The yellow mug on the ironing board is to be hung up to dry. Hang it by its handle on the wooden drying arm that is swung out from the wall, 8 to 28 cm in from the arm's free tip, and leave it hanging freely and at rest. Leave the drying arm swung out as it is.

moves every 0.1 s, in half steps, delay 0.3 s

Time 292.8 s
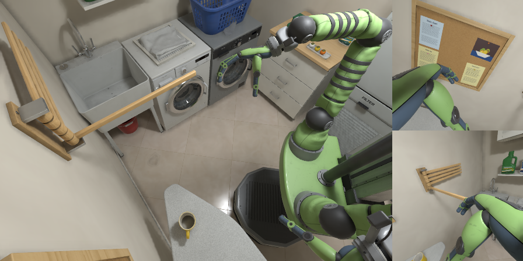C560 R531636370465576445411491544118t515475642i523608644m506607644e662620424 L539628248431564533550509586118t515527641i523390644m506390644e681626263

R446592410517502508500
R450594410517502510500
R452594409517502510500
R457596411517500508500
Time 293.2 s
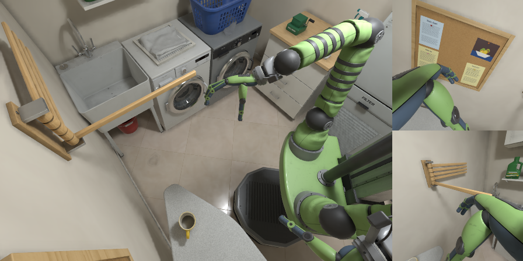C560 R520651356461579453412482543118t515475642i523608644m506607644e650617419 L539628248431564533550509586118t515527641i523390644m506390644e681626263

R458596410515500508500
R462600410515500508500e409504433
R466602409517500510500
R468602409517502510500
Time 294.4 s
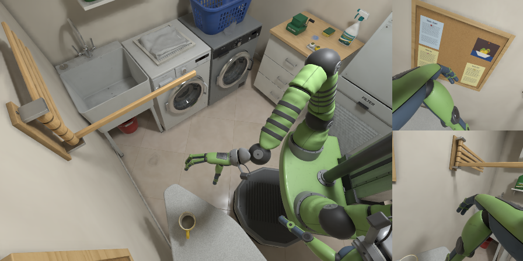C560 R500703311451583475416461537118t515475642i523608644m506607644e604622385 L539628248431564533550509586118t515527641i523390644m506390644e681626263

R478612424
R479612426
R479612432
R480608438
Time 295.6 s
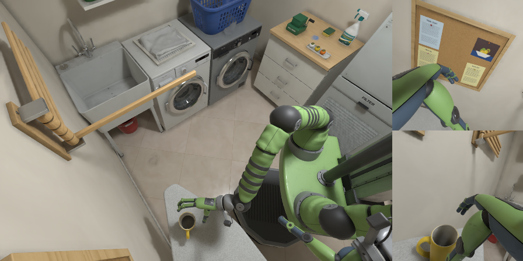C560 R490751281450583475416461537118t515475642i523608644m506607644e576653349 L539628248431564533550509586118t515527641i523390644m506390644e681626263

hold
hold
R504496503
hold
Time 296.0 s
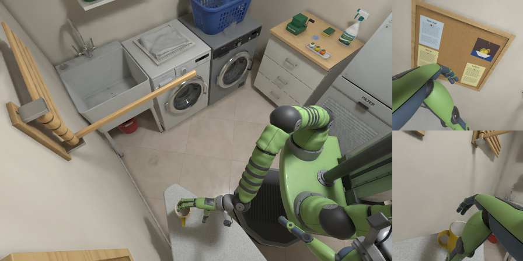C560 R490751281450583475416461537118t515475642i523608644m506607644e576653349 L539628248431564533550509586118t515527641i523390644m506390644e681626263

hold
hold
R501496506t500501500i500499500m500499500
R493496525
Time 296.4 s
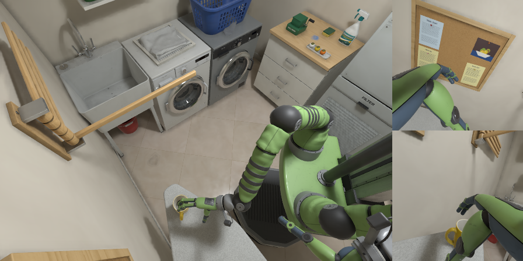C560 R490750281450583474416461537118t515475642i523608644m506607644e576653349 L539628248431564533550509586118t515527641i523390644m506390644e681626263

R486496548
R476498569
R470504580
R465516575498502500500
R462532565
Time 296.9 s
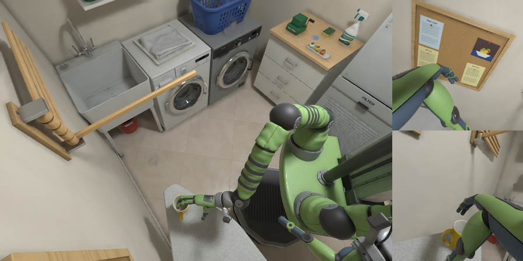C560 R489750284450583475416461537116t515476642i523607644m506607644e576652351 L539628248431564534550509586118t515527641i523390644m506390644e681626263

R465550539
R468562514t500502501i500497500m500497500
R473566493t500505502i500498500m500499500
R480564484500500500500t500510503i500496501m500498500
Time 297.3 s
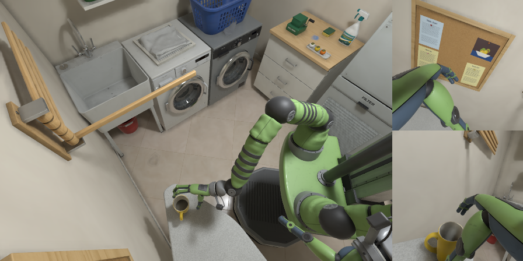C560 R483753296450583474416461538116t515476642i523607644m506607644e573652359 L539628248431564533550509586118t515527641i523390644m506390644e681626263

R484556482t500503500i500497500m500497500
R488546485t500504501i500496500m500498500e487542473
R493530491t500497499i500500499m500498500
Ri500501500
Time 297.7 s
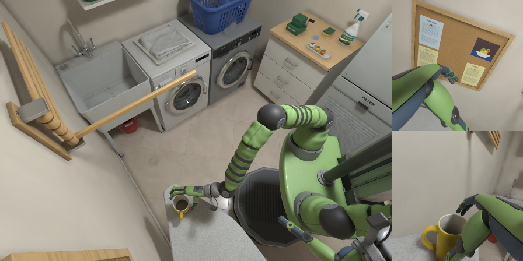C560 R477765297450583474416461538106t515483644i523603644m506604644e567661357 L539628248431564533550509586118t515527641i523390644m506390644e681626263

Rt500497499i500501500
hold
hold
Rt500505500i500495500m500494500
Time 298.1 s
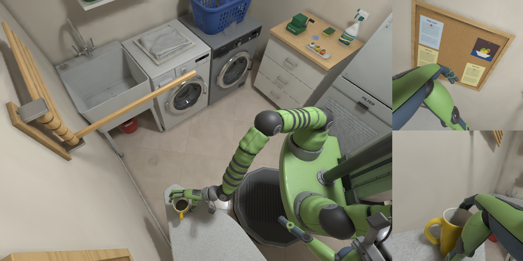C560 R476770295450583474416461538106t515481644i523602644m506602644e566666353 L539628248431564533550509586118t515527641i523390644m506390644e681626263

Rt500507503i500489500m500489500
Rt500511500i500488500m500488500
Rt500508499i500488500m500488500
Ri500501500m500495500
Rt500504500i500503500m500495500
Rt500505502i500496500m500499500
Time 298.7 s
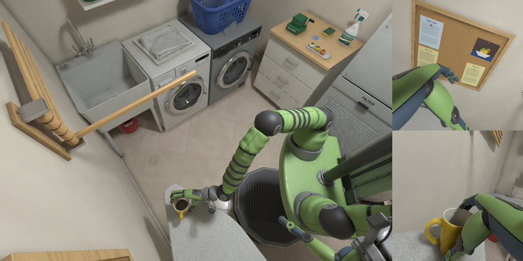C560 R476770295450583474416461538090t515487645i523592644m506592644e566666353 L539628248431564533550509586118t515527641i523390644m506390644e681626263

Rt501515501i499485499m500494499
Rt501526502i499477498m500488498
Rt501529500i499478498m500487498
Rt501531503i498479498m500488497
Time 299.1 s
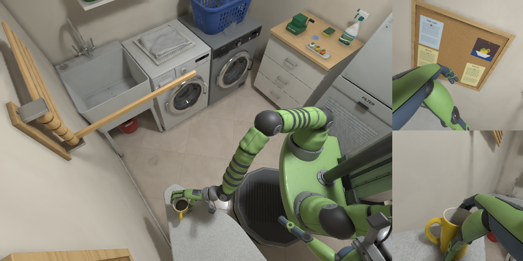C560 R476770295450583474416461538089t515487643i523593644m506588644e566666353 L539628248431564533550509586118t515527641i523390644m506390644e681626263

Ri498477498m500486497
Rt501528503i498475498m500484497
hold
hold
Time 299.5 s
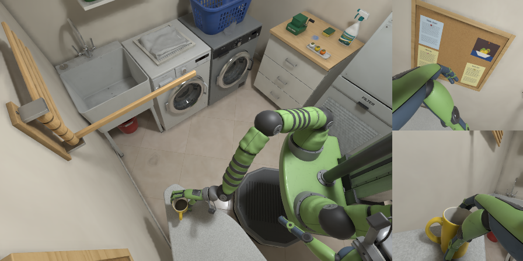C560 R476770295451583474416462538087t515490643i524593643m506590644e566666353 L539628248431564533550509586118t515527641i523390644m506390644e681626263

hold
hold
R502494500
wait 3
R504494501 L504496503
R504484501e500486502 L504486503e500488500
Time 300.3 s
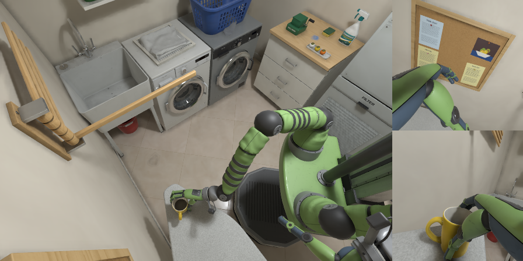C560 R476770295450583474416461538087t515490643i524594643m506590644e566666353 L539628248431564533550509586118t515527641i523390644m506390644e681626263

R504468501e500470502 L504470503e500472500
R502450502t502529503e500454502 L504454501e500456500
R502442504e500446502 L504446501e500448500
R502446504e500448500 L504450501e500448500
R502460504e500464498 L502464504e500462500
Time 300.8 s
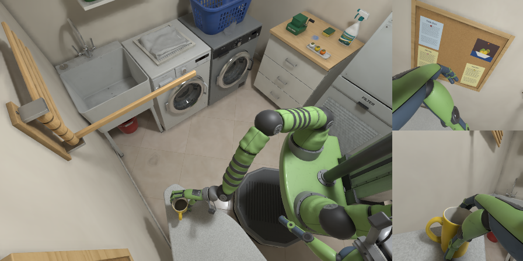C560 R476769295450583474416461538087t515490643i524594643m506590644e566665353 L539627248431564533550509586118t515527641i523390644m506390644e681625263

R502480502
hold
hold
L504496501
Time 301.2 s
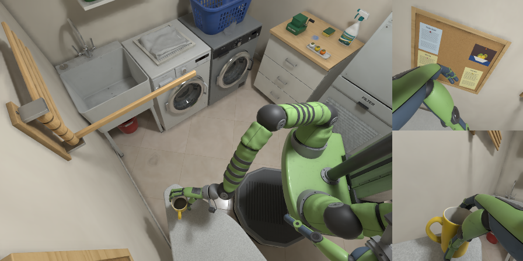C560 R476760295450583474416461538087t515491643i524594643m506590644e566656353 L539618248431564533550509586118t515527641i523390644m506390644e681616263

hold
Rt502529503m500483496
R509486511500498500500e497490521
R519470526500496500500e494476549
R532450546500494500500e501454574
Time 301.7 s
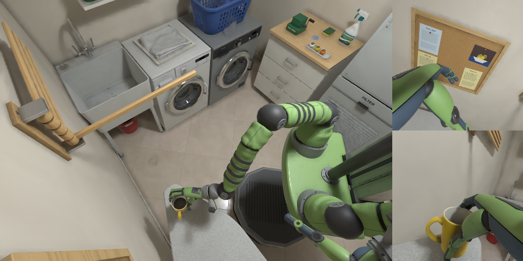C560 R476760295450583474416461538087t515491643i524594643m506590644e566656353 L539618248431564533550509586118t515527641i523390644m506390644e681616263

R544434565500492500500e507440602
R554422578500488500500e518428615
R557416588500488500500e525428634
R558414593498486500500t501530502e532432645
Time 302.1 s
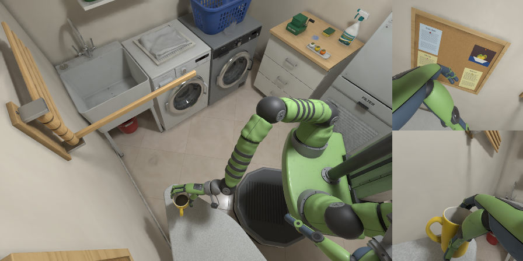C560 R479755299451583473415461536087t515491643i524594643m506591644e565652359 L539618248431564534550509586118t515527641i523390644m506390644e681616263

R557414598498486498500e545436646
R555414602500486498500e555440646
R555414604500486498500e568444641
R553416604500486500500e576450642
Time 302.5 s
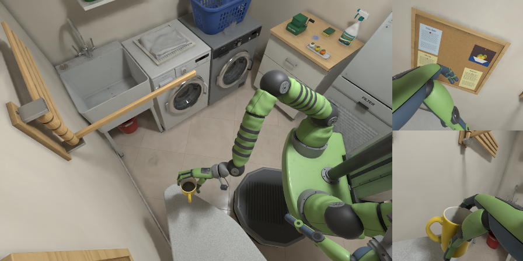C560 R488741313453583470413461530086t516491643i524594643m506591644e569641380 L539618248431564534550509586118t515527641i523390644m506390644e681616263

R551418604500486500500e588456636
R550418607500486500500e597464633
R548418607500486500500e609470627
R546418609498486500500e623466610
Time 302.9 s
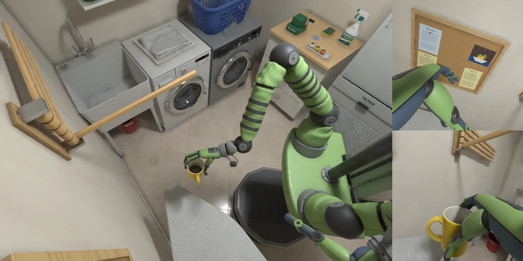C560 R497727330456583466411462523086t516492643i524595642m506592643e579631405 L539618248431564534550509586118t515527641i523390644m506390644e681616263

R544418609498486500500e637456578
R542418608500486500500
R542420606500486500500
R536430594500488498500
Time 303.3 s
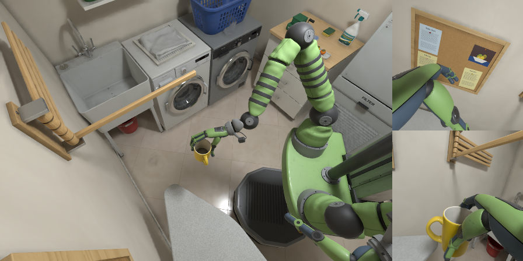C560 R505714348458583462409461516086t516492643i524595642m506592643e596625426 L539617248431564534550509586118t515527641i523390644m506390644e681616263

R530446577500492498500
R521460558500494498500
R516468546500494500500t501529502m500481496
R513468543
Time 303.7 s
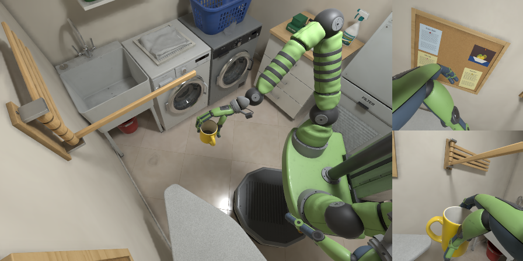C560 R511703364461583459408461509086t516492643i524595642m506592643e621617433 L539617248431564534550509586118t515527641i523390644m506390644e681616263

R514466545500496500500
R514464547500494500500
R514462549500494500500
R512462551500494500500
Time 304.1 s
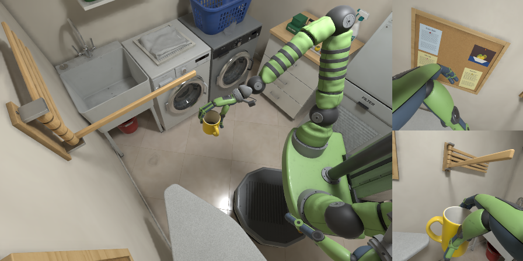C560 R514696374463583458408462506086t515492643i524595642m506592643e631615435 L539617248431564533550509586118t515527641i523390644m506390644e681616263

R514460551500494500500
R515454559500492500500
R517446568498492500500e551512520
R516438581498490500500t501530502e554508511
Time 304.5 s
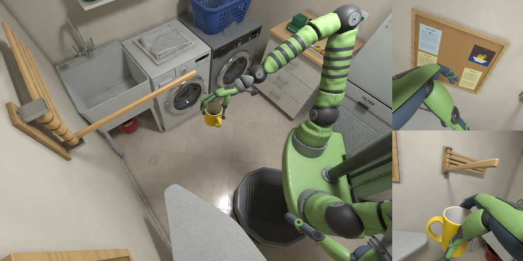C560 R516691381465583457407462503086t515492643i524595642m506592643e639617439 L539617249431564533550509586118t515527641i523390644m506390644e681616263

R516428593498490500500e550498496
R515420601500488500500e540490483
R509414606500486500500e525482473
R503412600500486500500
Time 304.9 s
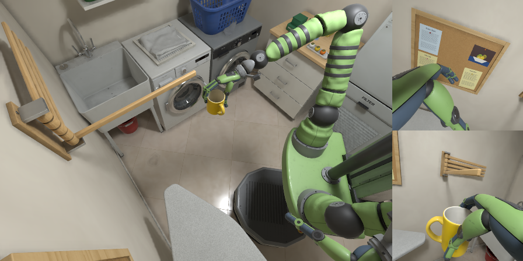C560 R519683392467583455407462499086t515492643i524595642m506592643e648618443 L539617249431564533550509586118t515527641i523390644m506390644e681616263

R491414592500488500500e482480468
R482418581500490500500e465478462
R477432559500492500500e455478461
R476448535500494500500e456484469
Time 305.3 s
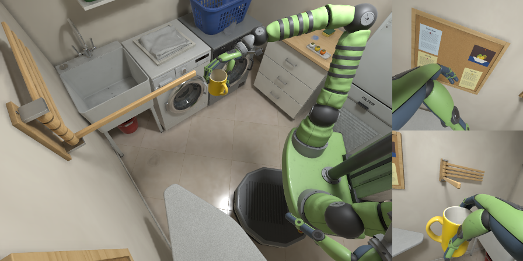C560 R521667411471583452408462491086t515492643i524595642m506592643e653616439 L539617249431564533550509586118t515527641i523390644m506390644e681616263

R478462517500494500500e467496492
R479470509
R479474507
R477476507500498500500
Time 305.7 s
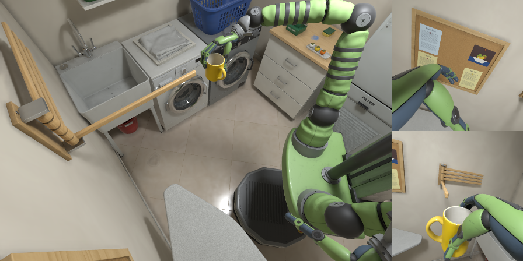C560 R517657421473583451408463487086t515492643i524595642m506592643e647613434 L539617249431564533550509586118t515527641i523390644m506390644e681616263

R477474507t501531502i497473499m500481495
R475474507500496500500
R466472498
R450472486500496500500
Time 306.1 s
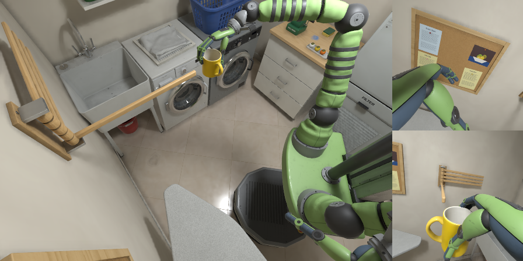C560 R513653422474583450409463485086t515492643i524595642m506592643e643615437 L539617249431564533550509586118t515527641i523390644m506390644e681616263

R438472474500496502500
R435476466
R441480463
R460484471
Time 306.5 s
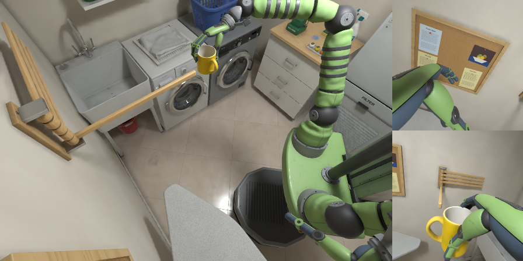C560 R507649422476583450409463483086t515492643i523595642m506592643e637619442 L539617249431564533550509586118t515527641i523390644m506390644e681616263

hold
hold
hold
hold
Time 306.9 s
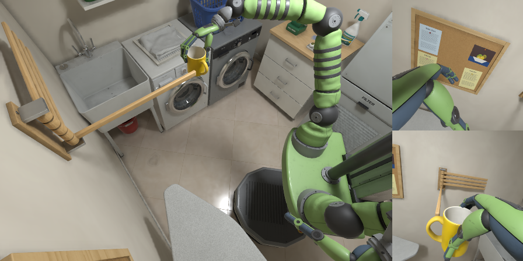C560 R497646416476583450409463481086t515492643i523595642m506592643e627622444 L539617249431564533550509586118t515527641i523390644m506390644e681616263

hold
hold
R502498498
R501500496
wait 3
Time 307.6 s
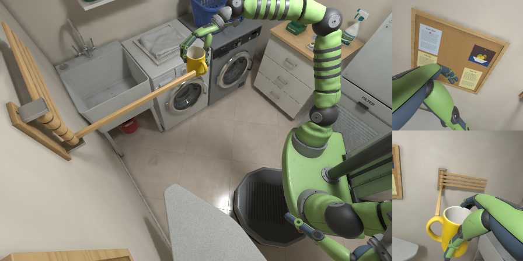C560 R497646416475583450409462482086t515492643i523595642m506592643e626621443 L539617249431564533550509586118t515527641i523390644m506390644e681616263

R497494490500498498500
R488494483t500530501
R479494476500498498500
R475496475
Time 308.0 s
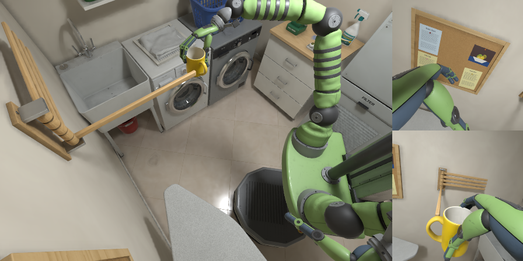C560 R497646416475583450409462482086t515492643i523595642m506592643e626621443 L539617249431564533550509586118t515527641i523390644m506390644e681616263

R470496473
R468496472500500500500
R464496470
R460496467
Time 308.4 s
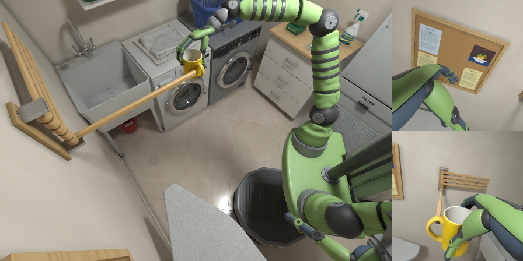C560 R493646412477583449409463481086t515493643i523596642m506592643e622621441 L539617249431564533550509586118t515527641i523390644m506390644e681616263

R453496462
R446496456
R442496453
R442496453498500500500
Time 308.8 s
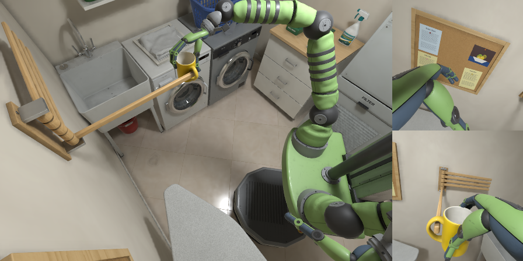C560 R487646408478583449409464481086t515493643i523596642m506593643e616622439 L539617249431564533550509586118t515527641i523390644m506390644e681616263

R449502460489500493500e435516466
R458508469478500485500e436522472
R467512478469500478500e439526477
R474516483464500474500e442530485
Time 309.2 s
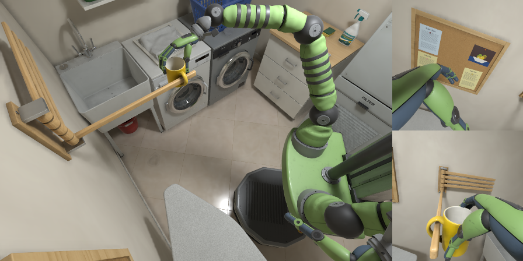C560 R476646400478583449409464481086t515493643i523596642m506593643e606623434 L539617249431564533550509586118t515527641i523390644m506390644e681616263

R480518486462502473500e448530488
R486520488462502473500e455528492
R493518489460500473500e463526493
R497520490460500473500e467524496
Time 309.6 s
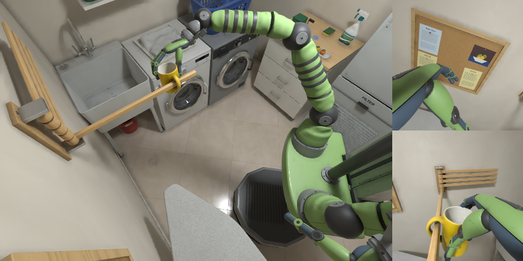C560 R471648396487576437405472485086t515493643i523596642m506593643e595627429 L539617249431564533550509586118t515527641i523390644m506390644e681616263

R501520492460500473500e473520497
R505522491462500472500e478518499
R509522491462500472500
R511520489464500472500
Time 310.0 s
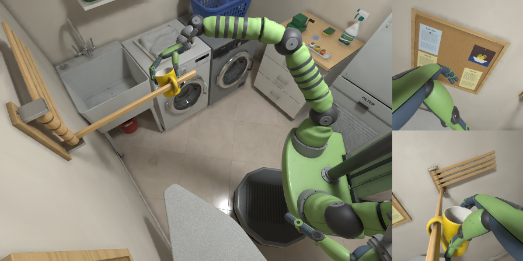C560 R469651393498561421402485491086t514493643i523596642m506593643e589632428 L539617248431564533550509586118t515527641i523390644m506390644e681616263

R509518489467500476500
R509512491473500479500
R507508493482500488500
hold
